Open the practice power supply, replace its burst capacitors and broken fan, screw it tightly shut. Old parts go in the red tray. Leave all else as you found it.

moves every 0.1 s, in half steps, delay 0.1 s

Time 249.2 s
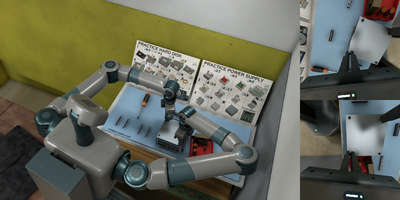C551 R557850456500600500570500571008e605764389 L539850496500600500487500401008e460785526

R498498500500658500500 L498500500500658500500
R498498500500658500500e500498502 L498500500498658500500
R498498500500658500500 L498500500498658500500
R498498500500658500500e497492504 L498500500498658500500
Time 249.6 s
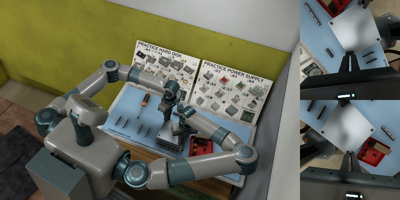C551 R557850456500600500600500494008e605764389 L539850496500600500417500444008e460784526

R498498500500658500500 L498500500498658500500
R498498500500658500500 L498500500498658500500e502494498
R498498500500656500500 L498500500498658500500
R498498500500656500500 L498500500500658498500
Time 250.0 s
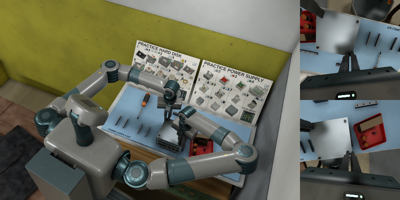C551 R557850456500600500562500421008e605763389 L539850496500600500403500526008e460783526

R498498500500658500500e500498502 L498500500500658498500
R498498500500650500500 L498500500500648498500
R498498500500628500500 L498500500500626500500
R498498500500596500500 L498500500500596500500
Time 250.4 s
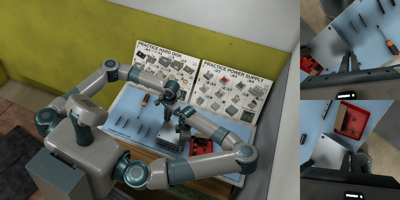C551 R557850456500600500484500401008e605763389 L539850496500600500453500588008e460783526

R498498500500558500500 L498500500500558500500
hold
hold
hold
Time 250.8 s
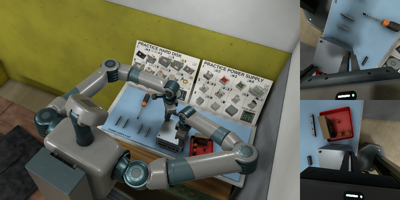C551 R557850456500600500453500412008e605763389 L539850496500600500485500599008e460784526

hold
hold
R498498500500476500510 L498500500500478500510
R498498500500450500507e500496502 L498500500500450500507e504498501
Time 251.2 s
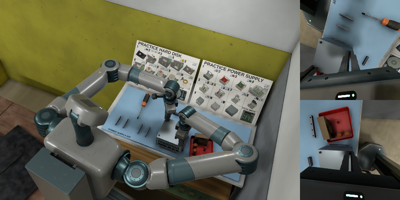C551 R557850456500600500454500411018e605763389 L539850496500600500484500599018e460784526

R496498499500410500500 L498500500500410500500
R496498499500380500500 L496500499500378500500
R496498499500358500500e499502504 L496500499500356500500
R496498499500348500500 L496500499500346500500
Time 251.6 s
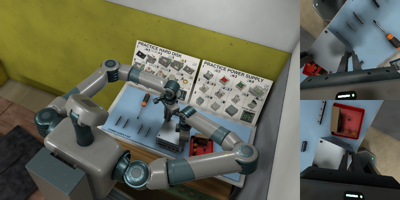C551 R557850456500600500508500400015e605763389 L540850496500600500435500576015e460784526

R498498500500344500500 L496500497500342502500e505502497
R498498500500342500500 L496500497500342502500
R498498498500342500500e500502502 L496500497500342502500
R498498498500342500500 L496500499500342500500
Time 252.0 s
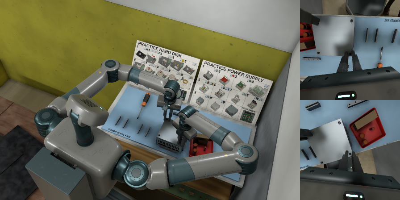C551 R557850456500600500579500439015e605764389 L540850496500600500400500501015e460784526

R496498499500342500500 L496500501500342500500
R496498499500342500500e499502504 L496500501500342500500e503504496
R498498500500342500500 L496500501500342502500
R498498500500342500500 L496500499500342502500
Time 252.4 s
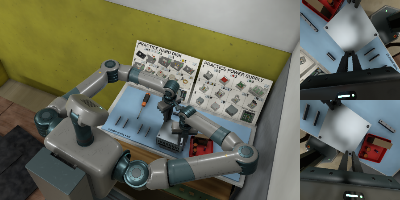C551 R557850456500600499598501520015e605764389 L540850496500600499433500426015e459784526

R498498500500344500500e502502500 L496500499500342502500
R498498500502344500500 L496500499500342502500
R496498499502344500500 L496500499500342502500e505506497
R496498499502342500500 L496500499500342502500
